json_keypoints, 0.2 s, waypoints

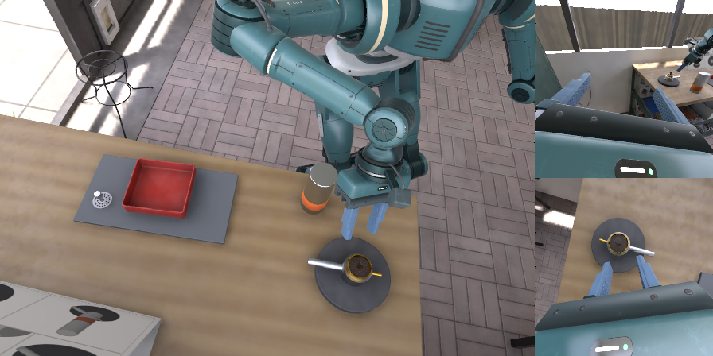R 478 -391 928, 41 -15 -90, -4 -99 14, 43. L 423 183 1065, 72 -69 -7, -69 -69 -22, 110. Base. Camera 636 -658 1504, -46 21 -86, 32 95 6
{"right": {"points": [428.6, -373.3, 1036.1, 479.5, -359.8, 923.8, 476.7, -422.3, 932.8]}, "left": {"points": [336.7, 266.4, 1073.5, 378.0, 138.3, 1051.2, 467.6, 228.2, 1079.1]}, "base": [0.0, 0.0, 0.000]}

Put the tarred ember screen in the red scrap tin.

{"right": {"points": [440.7, -367.7, 1024.9, 506.7, -357.2, 920.3, 490.7, -418.3, 923.3]}, "left": {"points": [336.8, 266.3, 1073.6, 378.0, 138.1, 1051.2, 467.7, 228.0, 1079.2]}, "base": [-0.1, 0.0, 0.000]}
